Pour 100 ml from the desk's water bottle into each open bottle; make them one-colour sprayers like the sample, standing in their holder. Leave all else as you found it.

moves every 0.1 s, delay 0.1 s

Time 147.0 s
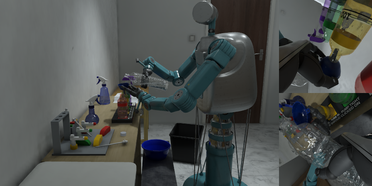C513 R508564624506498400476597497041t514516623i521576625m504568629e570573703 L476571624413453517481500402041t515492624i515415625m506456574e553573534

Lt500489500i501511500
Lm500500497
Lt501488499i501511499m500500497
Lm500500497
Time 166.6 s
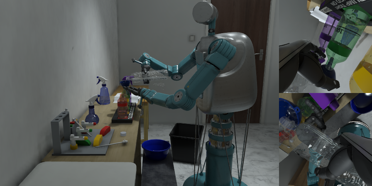C513 R510561649506500400508600501040t515516623i521576625m504567628e570564715 L477579649409466523482483403050t515498624i515409625m506456574e556578555

hold
hold
hold
hold
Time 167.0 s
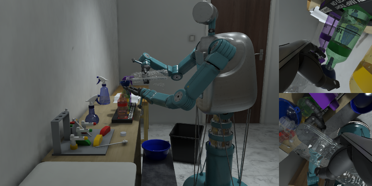C513 R510561649506500400508600501040t515516623i521576625m504567628e570564715 L477579649409466523482483403050t515498624i515409625m506456574e556578555

hold
R500499500501500499500
hold
hold
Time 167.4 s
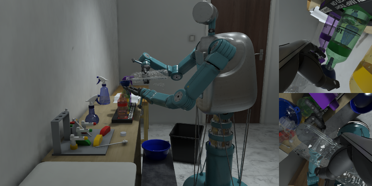C513 R510561649506501400508600501040t515516623i521576625m504567628e570564715 L477579649409466523482483403050t515498624i515409625m506456574e556578555

hold
hold
hold
hold
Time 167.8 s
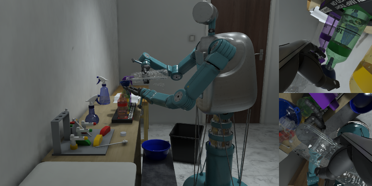C513 R510561649506501400508600501040t515516623i521576625m504567628e570564715 L477579649409466523482483403050t515498624i515409625m506456574e556578555

hold
hold
hold
hold
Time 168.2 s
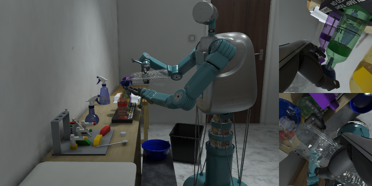C513 R510561649506501400508600501040t515516623i521576625m504567628e570564715 L477579649409466523482483403050t515498624i515409625m506456574e556578555

hold
hold
R500499500
R500498500500500499500
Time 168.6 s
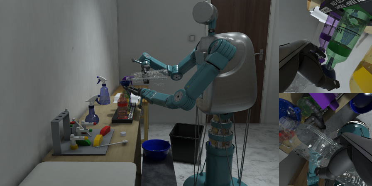C513 R510561649506501400508600501040t515516623i521576625m504567628e570564715 L477579649409466523482483403050t515498624i515409625m506456574e556578555

hold
hold
hold
hold
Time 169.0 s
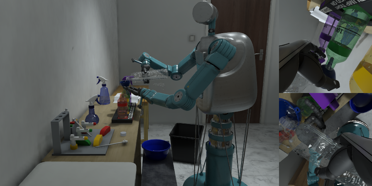C513 R510561649506500400509600501040t515516623i521576625m504567628e569564715 L477579649409466523482483403050t515498624i515409625m506456574e556578555

hold
hold
R501504500500500503500
R501507500500500507500
